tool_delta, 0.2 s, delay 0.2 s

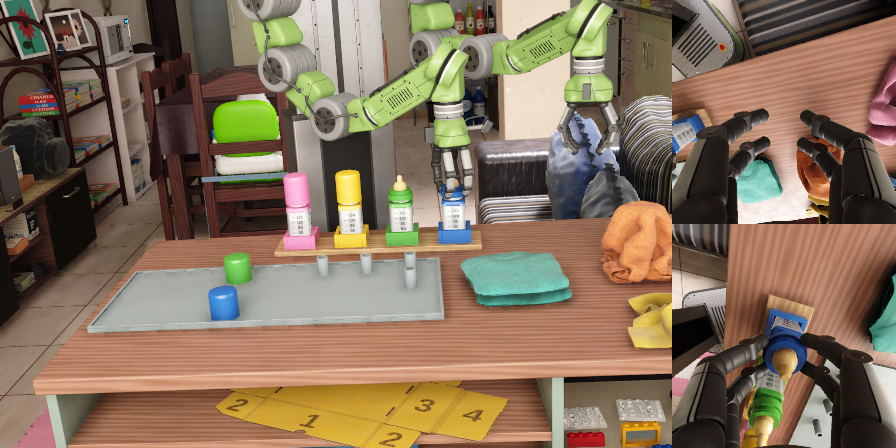R 205 472 1688, 1 100 0, 18 0 -98, 34, tips 19 -24 146, 18 26 146, -18 25 146, -18 -23 146. L 483 405 1684, 0 100 1, 93 0 -36, 34, tips 18 25 146, 18 -25 146, -18 -24 146, -18 24 146. Base. Camera 594, -2 30 95, 100 8 0

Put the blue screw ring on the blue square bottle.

R499500503500500500501t500499500i500501500m500501500r500499500 L500500500500500500500t500500500i500499500m500499500r500500500 B500500500
